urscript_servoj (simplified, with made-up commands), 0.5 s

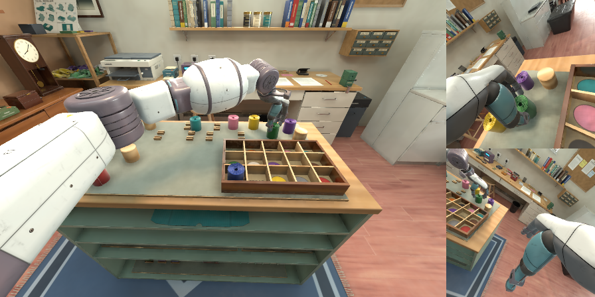R joints 36 81 48 116 88 -103 20, 511 -557 336, 0 0 -100, 100 0 0, 119, tips 21 -14 152, 30 130 154, 6 130 155. L joints 124 12 -85 71 74 -57 21, 913 -174 72, 2 -2 -100, -76 65 -3, 47, tips 22 -22 153, 30 -90 154, 6 -89 155. Torso joints 288. Base. Head 4 38. Camera 262 6 430, 79 6 -61, 7 -100 0
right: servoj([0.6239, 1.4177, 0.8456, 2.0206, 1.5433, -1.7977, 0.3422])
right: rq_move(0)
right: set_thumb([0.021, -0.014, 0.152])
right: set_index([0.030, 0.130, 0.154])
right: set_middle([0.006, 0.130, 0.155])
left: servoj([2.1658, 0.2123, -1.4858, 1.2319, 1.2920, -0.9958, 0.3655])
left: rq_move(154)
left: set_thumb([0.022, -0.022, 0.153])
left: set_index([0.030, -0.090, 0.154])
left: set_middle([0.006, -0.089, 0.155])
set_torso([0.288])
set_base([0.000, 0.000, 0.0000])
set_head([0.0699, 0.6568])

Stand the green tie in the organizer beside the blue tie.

right: servoj([0.6234, 1.4179, 0.8448, 2.0224, 1.5430, -1.7971, 0.3437])
left: servoj([2.2273, 0.2845, -1.4614, 1.3575, 1.3145, -1.0675, 0.4250])
left: rq_move(185)
left: set_thumb([0.022, -0.032, 0.151])
left: set_index([0.029, -0.084, 0.153])
left: set_middle([0.006, -0.084, 0.154])
set_base([0.000, 0.000, -0.0001])
set_head([0.0669, 0.6568])
